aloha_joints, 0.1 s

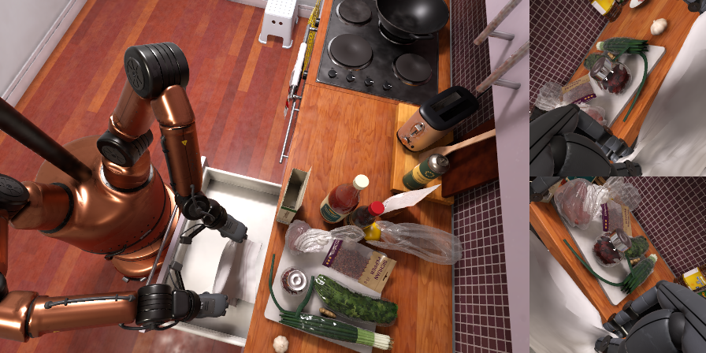R joints -10 59 38 81 -62 33 16, 523 188 984, 1 3 -100, 59 81 3, 1, tips 12 27 105, 16 42 105, 4 40 106, -11 39 102. L joints 38 10 29 137 -107 36 114, 401 308 966, 2 2 -100, -81 -58 -2, 4, tips 12 -26 105, 15 -42 105, 3 -42 105, -11 -38 103. Torso joints 100. Camera 549 261 1833, -29 24 -93, 52 85 6
[0.665, 0.168, 0.505, 2.398, -1.871, 0.637, 1.993, 0.05, 0.012, -0.026, 0.105, 0.015, -0.042, 0.105, 0.003, -0.042, 0.105, -0.011, -0.038, 0.103, -0.166, 1.036, 0.659, 1.416, -1.085, 0.578, 0.281, 0.01, 0.012, 0.027, 0.105, 0.016, 0.042, 0.105, 0.004, 0.040, 0.106, -0.011, 0.039, 0.102, 0.100]

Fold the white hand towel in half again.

[0.647, 0.184, 0.507, 2.412, -1.706, 0.617, 1.882, 0.00, 0.015, -0.048, 0.097, 0.016, -0.029, 0.100, 0.004, -0.036, 0.102, -0.011, -0.038, 0.103, -0.166, 1.024, 0.645, 1.456, -1.050, 0.667, 0.271, 0.00, 0.015, 0.049, 0.096, 0.016, 0.030, 0.100, 0.004, 0.032, 0.102, -0.011, 0.039, 0.102, 0.100]
